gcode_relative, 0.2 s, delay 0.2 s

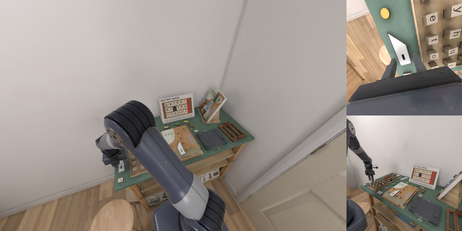R 436 302 35, 0 0 -100, 1 -100 0, 45. Base. Camera 20 125 702, 71 -27 -65, -35 -94 0

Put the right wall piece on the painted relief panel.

G91 G1 X-1.1 Y2.5 Z-10.8
